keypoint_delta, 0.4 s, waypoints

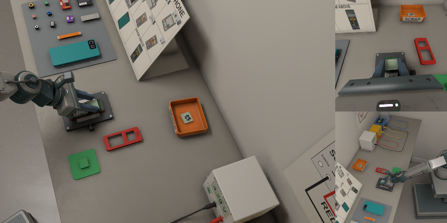R -150 930 522, 69 69 22, 36 -6 -93, 35. Base. Camera 975, 8 88 48, 100 -9 0

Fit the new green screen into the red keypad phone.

R500509498504498497500499508 B500500500
